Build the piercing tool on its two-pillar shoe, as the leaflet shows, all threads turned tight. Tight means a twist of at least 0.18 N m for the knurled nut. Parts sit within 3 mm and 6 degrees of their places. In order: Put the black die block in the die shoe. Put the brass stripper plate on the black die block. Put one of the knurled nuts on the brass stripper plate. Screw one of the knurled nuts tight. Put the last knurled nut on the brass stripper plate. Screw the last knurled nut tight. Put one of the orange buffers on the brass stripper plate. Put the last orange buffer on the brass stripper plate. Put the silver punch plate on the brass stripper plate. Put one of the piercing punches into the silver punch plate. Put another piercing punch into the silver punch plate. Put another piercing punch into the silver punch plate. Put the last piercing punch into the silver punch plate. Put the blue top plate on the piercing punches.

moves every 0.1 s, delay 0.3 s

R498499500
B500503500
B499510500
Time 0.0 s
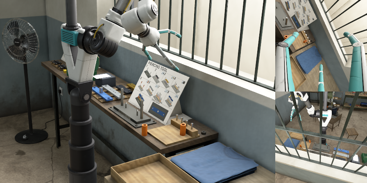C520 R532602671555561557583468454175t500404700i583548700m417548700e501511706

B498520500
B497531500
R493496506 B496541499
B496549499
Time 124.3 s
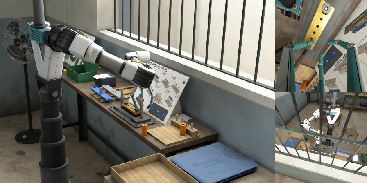C520 R507707777500600499586500551058t500464700i531517699m469518700e503632686

R507499486
R506499479
R506499471
R505499466
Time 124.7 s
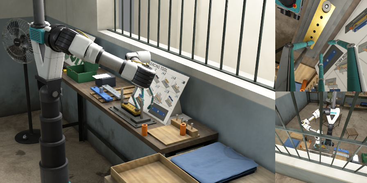C520 R508708776500600500586500551058t500464700i531517699m469518700e503632684

R499499469t500489502
R491501483t500486502
R489501501t500490501
R489499515t500499500
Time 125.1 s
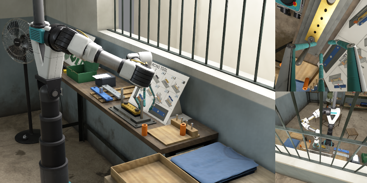C520 R510707767501600500587500550056t500468699i531517699m469518700e502629676

R490499524t500503500
R493498527
R496498529t500508499
R502498524t500513499
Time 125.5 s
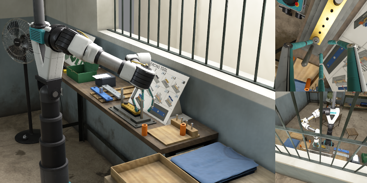C520 R507708769500600499586500551063t500457700i531517699m469518700e502631678

R507499512t500514498
R508499498t500505499
R507499486t500499500
R507499478t500496501
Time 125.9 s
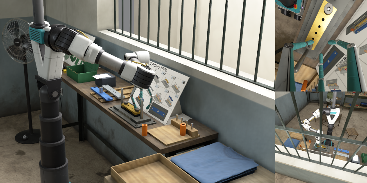C520 R507708777500600499586500551057t500466699i531517699m469518700e503633686

R505499472
R501500470t500491501
R495501476t500488502e497491478
R490502487t500486502
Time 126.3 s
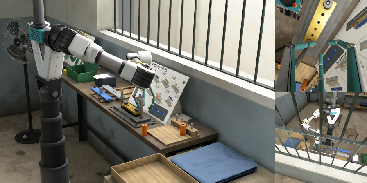C520 R510707772501600500586500550053t500472698i531517699m469518700e502631680

R490500502t500495501
R490499514t500502500
R490499523
R492498527t500504499
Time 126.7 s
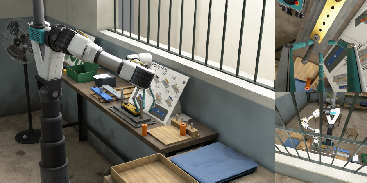C520 R508708766500600500586500551061t500460700i531517699m469518700e502629675

R496498530t500508499
R502498525t500513498
R507498513t500514498
R508499499t500505499
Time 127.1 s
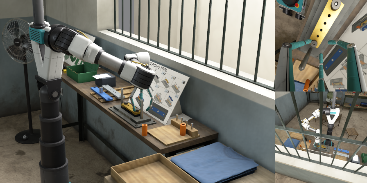C520 R505708774500600499586501551065t500454700i531517699m469518700e502632683

R508498486t500498501
R507499477t500496501
R505499472
R501501469t500492501
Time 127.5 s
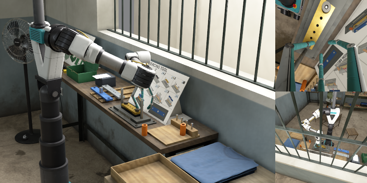C520 R508708776500600500586500551056t500467699i531517699m469518700e503632684

R495501475t500489502
R491502486t500487502
R490499502t500496501
R489499515t500501500
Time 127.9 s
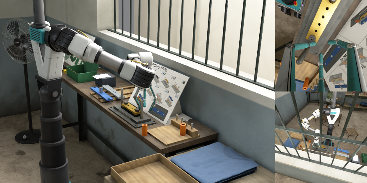C520 R510708767500600500586500550058t500465699i531517699m469518700e502629676

R489499524t500503500
R492499528t500503499
R495498531t500507499
R502498526t500512499e504502519
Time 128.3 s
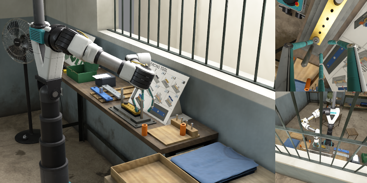C520 R507708768500600499586500551063t500457700i531517699m469518700e502631678

R507498513t500514499
R507499498t500504499
R508498485t500499500
R507499476t500496500
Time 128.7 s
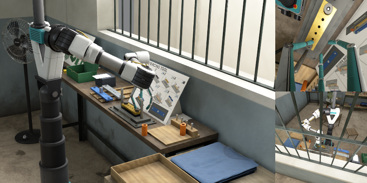C520 R507708777500600499586500551057t500466699i531517699m469518700e503633686

R506499471
R504500467t500492501
R497501473t500488502
R489502482t500486503
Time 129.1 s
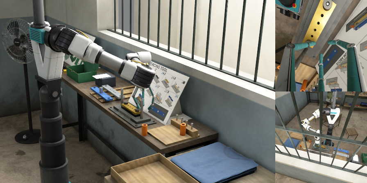C520 R510707773501600500587499550053t500472698i531517699m469518700e502630680

R483500492t500496501
R477499498t500502500
R473498504t500504499
R475497506500493500500
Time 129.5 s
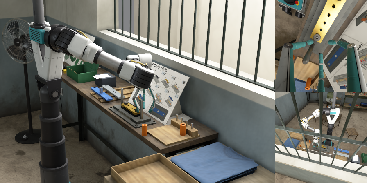C520 R508708765500600500586500551061t500460700i531517699m469518700e501629674

R483498506500475500500
R491498503500457500500
R497499501500446500500e503490499
R498499500500442500500m499500500
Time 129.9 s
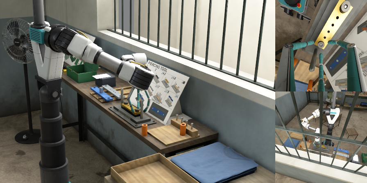C520 R500708766500600500581500558059t500464699i531517699m469518700e501630675

R499499500500441500500
R498499500500448500500
R499498500500465500500
hold
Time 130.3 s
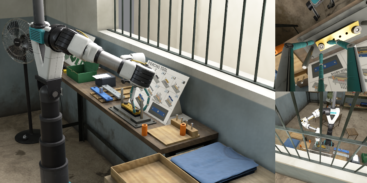C520 R500708766501600500529500596059t500464699i531517699m469518700e502628675

hold
hold
hold
hold
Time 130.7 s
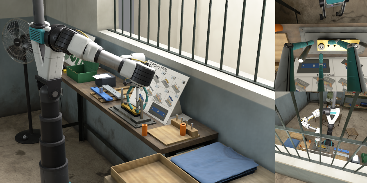C520 R500708766500600500499500600059t500464699i531517699m469518700e502627675

hold
Rt500504500i497498500m504498500
Rt500510500i492496500m509495500
Rt500512500i490495500m511494500
Rt500512500i490495500m511494500
Rt500511500i491494500m511494500
Rt500511500i491494500m510494500
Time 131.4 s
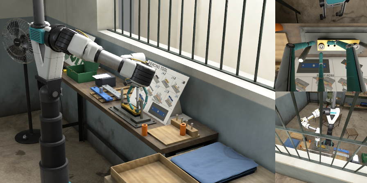C520 R500708766500600500499500600041t500473699i524514699m477513700e502627675

Rt500505500i492495500m505497500
Rt500503499i496498499m505497498
Rt500514494i482490492m520489491
Rt500526489i468482484m534481483
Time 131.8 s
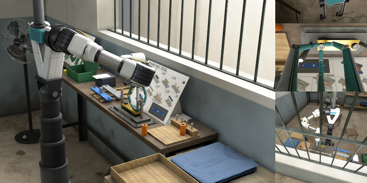C520 R500708766501600500499500600022t500483700i516509700m485508700e502627675

R498499500500503500500t500530486i462478479m539477478
R498499501500509500500t500529488m538477479
R498499501500515500500
R498498501500519500500i462480480
R498498501500520500500i461481480
